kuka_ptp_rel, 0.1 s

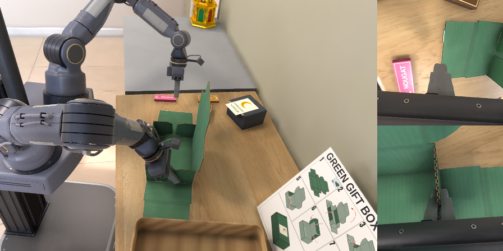R joints 17 54 31 120 -126 48 109, 496 -118 25, 55 2 -83, 3 -100 0, 3. L joints 56 47 53 98 -43 58 14, 460 290 71, 1 -34 -94, 3 -94 34, 0. Torso joints 468. Base. Camera 507 -795 842, 1 76 -65, 99 6 9

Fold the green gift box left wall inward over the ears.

R: GRIP(0.3)
L: PTP_REL {A1 0.13, A2 0.35, A3 -0.15, A4 0.11, A5 -0.06, A6 -0.35, A7 -0.13}
L: GRIP(0.2)
